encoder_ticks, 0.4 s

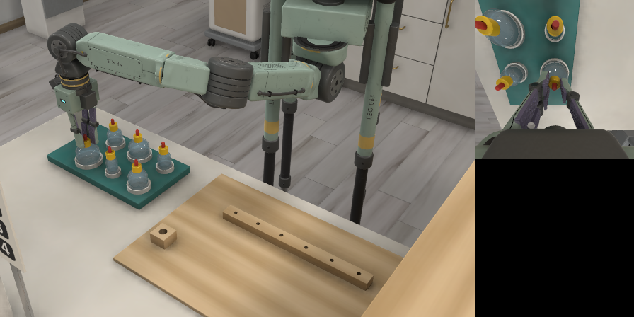R joints 18 110 90 76 71 94 15, 536 -500 92, 0 -1 -100, 94 -34 0, 20. Torso joints 618. Camera 1576 190 883, -78 -23 -58, -28 96 0
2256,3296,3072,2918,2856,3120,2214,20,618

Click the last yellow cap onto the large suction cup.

2257,3300,3070,2913,2851,3127,2217,0,617
